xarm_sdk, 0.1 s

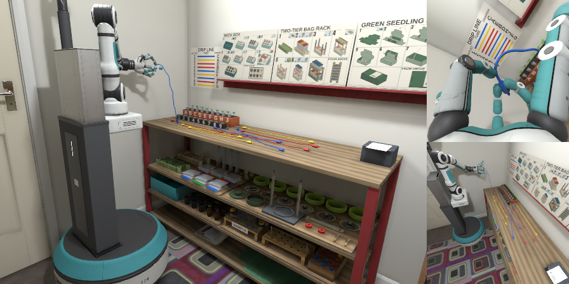R 489 220 1162, 97 -22 -5, 3 37 -93, 22, tips 0 -19 133, 111 -36 131, 11 16 133, -12 15 133, -113 -37 129. Base. Camera -622 -1312 1173, 71 65 -27, 68 -74 2
arm.set_servo_cartesian([488.8, 219.6, 1161.9, -93.2, 21.6, -103.7])
arm.set_gripper_position(120)
arm.move_thumb(0.0, -18.8, 132.7)
arm.move_index(111.3, -35.9, 130.7)
arm.move_middle(11.3, 15.5, 132.6)
arm.move_ring(-11.9, 15.3, 132.6)
arm.move_little(-112.7, -36.6, 129.1)
base.move(0.0, 0.0, 0.0)

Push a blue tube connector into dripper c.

arm.set_servo_cartesian([489.5, 218.7, 1171.7, -93.2, 21.5, -103.8])
arm.set_gripper_position(39)
arm.move_thumb(0.0, -18.6, 132.9)
arm.move_index(114.0, -37.0, 127.8)
arm.move_middle(-14.7, 6.5, 109.6)
arm.move_ring(15.1, 16.3, 119.6)
arm.move_little(-113.1, -36.4, 128.7)
base.move(0.0, -0.1, 0.0)
